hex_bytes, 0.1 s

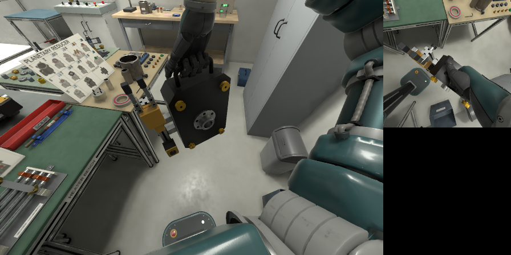R 7 182 269, 22 79 -57, -43 61 67, 0, tips 55 100 78, 23 52 64, 5 48 60, -12 45 56, -28 42 59. Base. Head -17 52. Camera 1420, 0 79 61, 100 0 0

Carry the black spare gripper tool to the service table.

8077FE8007D07EC80DFFF8008008008008008008008008008008008008008008008D3792804800800
